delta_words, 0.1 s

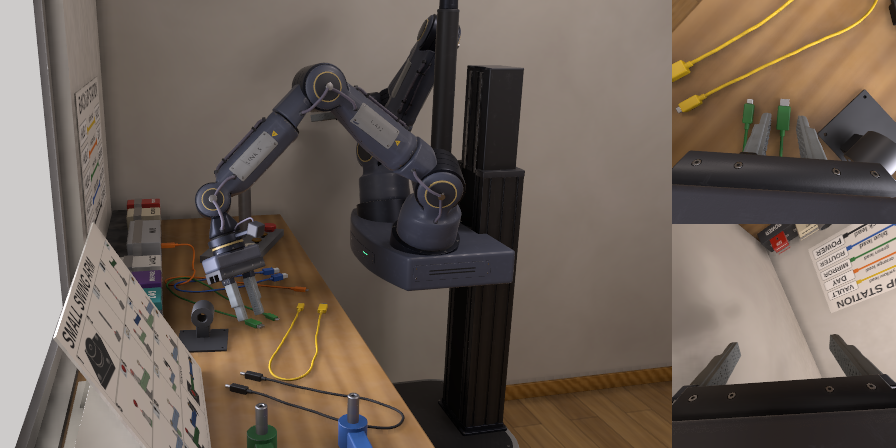R -58 228 2025, -99 14 -8, 3 -34 -94, 110. L -159 521 1246, 33 90 -28, -65 0 -76, 31. Base. Camera 548, 0 27 96, 100 -1 0

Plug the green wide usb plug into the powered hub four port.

R right 0 tipaway 0 L right 3 down 9 near 1 tipaway 0 B500500500
